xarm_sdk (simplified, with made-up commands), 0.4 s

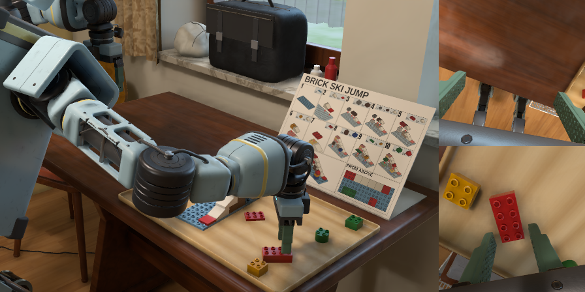R 315 -650 49, 0 0 -100, 78 63 1, 42. L 431 31 245, 0 0 -100, 0 -100 0, 110. Base. Camera -590 -1144 711, 74 55 -39, 60 -80 2
right.set_servo_cartesian([315.5, -650.5, 49.4, 179.7, 0.0, 128.8])
right.set_gripper_position(322)
left.set_servo_cartesian([430.9, 31.5, 245.1, 180.0, 0.0, 0.0])
left.set_gripper_position(850)
base.move(0.0, 0.0, 0.0)

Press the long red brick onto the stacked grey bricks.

right.set_servo_cartesian([314.8, -651.2, 30.2, 179.8, 0.1, 128.9])
left.set_servo_cartesian([431.0, 31.4, 245.0, 180.0, 0.0, 0.0])
